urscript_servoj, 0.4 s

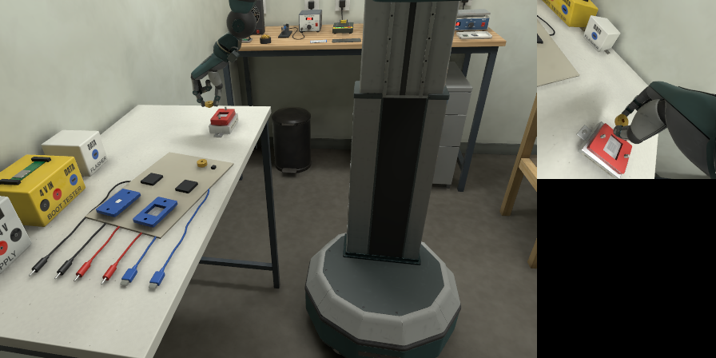R joints 86 64 105 -27 1, 115 -535 941, 1 0 -100, 7 -100 0, 11, tips 15 29 124, 15 64 126, 6 45 63. Torso joints 892. Base. Camera 1100 -109 1334, -82 -22 -53, -22 97 -7
servoj([1.4977, 1.1171, 1.8400, -0.4640, 0.0089])
rq_move(226)
set_thumb([0.015, 0.029, 0.124])
set_index([0.015, 0.064, 0.126])
set_middle([0.006, 0.045, 0.063])
set_torso([0.892])
set_base([0.000, 0.000, 0.0000])

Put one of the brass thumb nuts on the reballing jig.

servoj([1.6049, 1.1296, 1.9044, -0.5360, 0.0024])
rq_move(255)
set_thumb([0.017, 0.040, 0.121])
set_index([0.017, 0.053, 0.123])
